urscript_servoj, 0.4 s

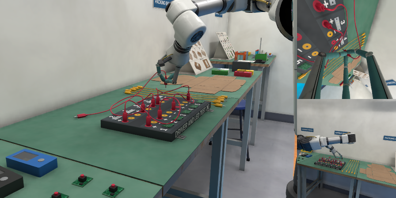R joints 128 65 -123 133 -128 98 -65, 508 -396 905, 48 -56 -68, 43 -52 74, 2, tips 0 -4 197, 9 2 199, -9 2 199. Torso joints 252. Base. Camera 96 605 1102, 43 -87 -25, -90 -44 1
servoj([2.2381, 1.1381, -2.1547, 2.3159, -2.2291, 1.7054, -1.1374])
rq_move(252)
set_thumb([0.000, -0.004, 0.197])
set_index([0.009, 0.002, 0.199])
set_middle([-0.009, 0.002, 0.199])
set_torso([0.252])
set_base([0.000, 0.000, 0.0000])

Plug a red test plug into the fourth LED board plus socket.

servoj([2.1967, 1.1398, -2.1703, 2.3303, -2.2761, 1.6932, -1.0948])
rq_move(255)
set_thumb([0.000, 0.000, 0.196])
set_index([-0.005, -0.001, 0.194])
set_middle([0.005, -0.002, 0.194])
set_base([0.000, 0.000, -0.0001])
